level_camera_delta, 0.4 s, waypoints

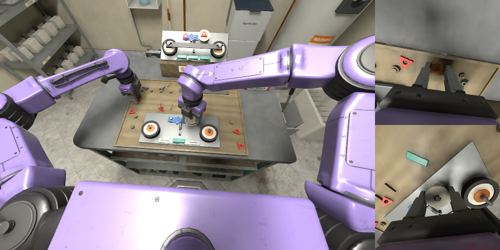R 17 491 302, 0 100 0, 83 0 -56, 54. L -255 525 441, 0 100 0, 8 0 100, 36. Base. Head 4 61. Camera 546, 0 88 48, 100 0 0

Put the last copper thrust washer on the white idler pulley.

R500507499500500500490 L500501499500500500494
